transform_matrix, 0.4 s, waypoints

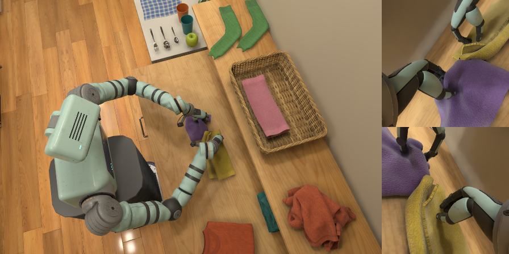R 565 0 818, 4 2 -100, 82 57 5, 12, tips 13 27 105, 18 51 105, 3 51 105. L 525 137 837, 4 -1 -100, -98 21 -4, 23, tips 12 -19 105, 17 -54 106, 3 -55 105. Base. Camera 358 -400 2130, 8 37 -93, 96 -29 -4
right matrix: -0.566 0.823 0.041 0.565 0.824 0.566 0.023 0.000 -0.005 0.047 -0.999 0.818; gripper: 0.012; thumb: 0.013 0.027 0.105; index: 0.018 0.051 0.105; middle: 0.003 0.051 0.105
left matrix: -0.214 -0.976 0.039 0.525 -0.977 0.214 -0.010 0.137 0.001 -0.040 -0.999 0.837; gripper: 0.023; thumb: 0.012 -0.019 0.105; index: 0.017 -0.054 0.106; middle: 0.003 -0.055 0.105
base: 0.000 0.000 0.000

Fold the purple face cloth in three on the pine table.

right matrix: -0.566 0.823 0.040 0.565 0.824 0.566 0.024 0.000 -0.003 0.046 -0.999 0.816; gripper: 0.011; thumb: 0.013 0.028 0.104; index: 0.018 0.051 0.106; middle: 0.003 0.052 0.106
left matrix: -0.214 -0.976 0.039 0.526 -0.977 0.214 -0.010 0.137 0.001 -0.040 -0.999 0.837; gripper: 0.000; thumb: 0.013 -0.027 0.105; index: 0.018 -0.045 0.106; middle: 0.003 -0.047 0.105
